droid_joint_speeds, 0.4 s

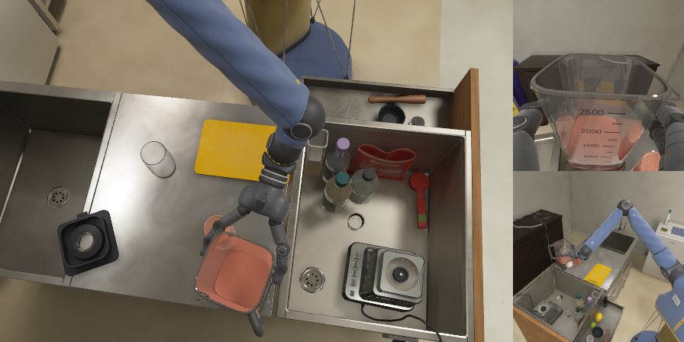R joints -32 134 6 111 -66 -46 -70, 761 -789 1086, 48 -81 -33, -86 -51 0, 142, tips 0 -83 177, 15 81 179, -15 81 179. Torso joints 602. Camera 913 -792 2041, -30 15 -94, 60 80 -6

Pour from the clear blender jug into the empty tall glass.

[0.00, 0.00, 0.00, 0.00, 0.00, 0.00, 0.00, 0.15, 0.000, 0.015, -0.001, 0.000, -0.019, -0.001, 0.000, -0.019, -0.001, 0.000]
